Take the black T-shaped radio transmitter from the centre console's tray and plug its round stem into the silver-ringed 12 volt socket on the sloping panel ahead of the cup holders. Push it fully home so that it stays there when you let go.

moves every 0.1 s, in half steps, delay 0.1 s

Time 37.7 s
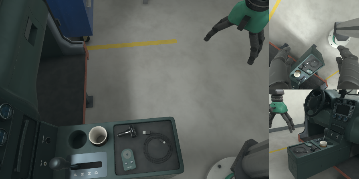C561 R575617353500600500577500436126t518426647i518574647m482574647r482426647e589555332

hold
R500504500
R500514500e500514500
R500528500e500528500
R500542500e500538500
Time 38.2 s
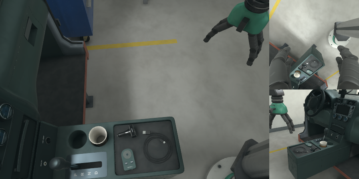C561 R575619353500600500577500436126t518426647i518574647m482574647r482426647e589557332

R500552500e500544500
R500558500e500544500
R500554500e500542500
R500556500e500542500
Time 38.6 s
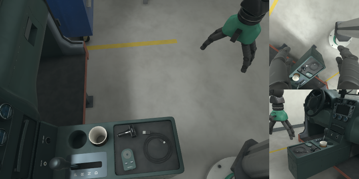C561 R575629353500600500577500436126t518426647i518574647m482574647r482426647e589566332

R500556500e500542500
R500554500e500542500
R500556500e500542500
R500556500e500542500
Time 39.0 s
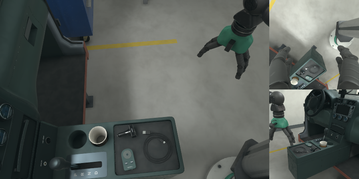C561 R575639353500600500577500436126t518426647i518574647m482574647r482426647e589576332

R500554500e500542500
R500546500e500542500
R500532500e500532500
hold
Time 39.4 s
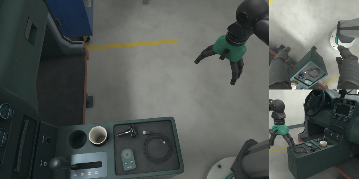C561 R575649353500600500577500436126t518426647i518574647m482574647r482426647e589586332

hold
hold
hold
R496500499500498500500t500501500i500499500m500499500r500501500
R485500493499488506500t500509500i500491500m500491500r500509500
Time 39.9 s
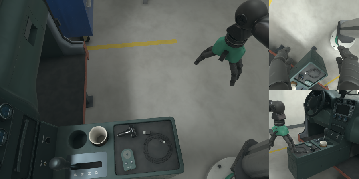C561 R575649353500600500577500436126t518426647i518574647m482574647r482426647e589588332

R470500488500476512500t500512500i500488500m500488500r500512500
R455498481501462516500t500511500i500489500m500489500r500511500
R442496474502450523500t500507499i500490499m500490499r500510499
R433494468503444527500t500506500i500489500m500489500r500511500
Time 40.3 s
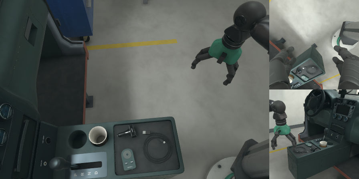C561 R568649350492600499587506451108t518438647i518562647m482562647r482438647e587588330

R427490465504440529500t500505500i500489500m500489500r500511500
R426486465508440532500t500506500i500488500m500488500r500512500
R427482465512440533500t500507500i500490500m500490500r500510500
R430478461514442533500t500508500i500496500m500496500r500504500
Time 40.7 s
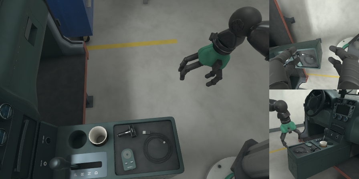C561 R552647343472596495596528494087t518445647i518549647m482549647r482451647e584588326

R430474461516442534500t500509500i500497500m500497500r500503500
R430470461519444537500t500501500i500494499m500494499r500506499
R431468459521446537500t500515499i500471495m500471495r500529495
R433466460525448538500t500503500i500501500m500501500r500499500
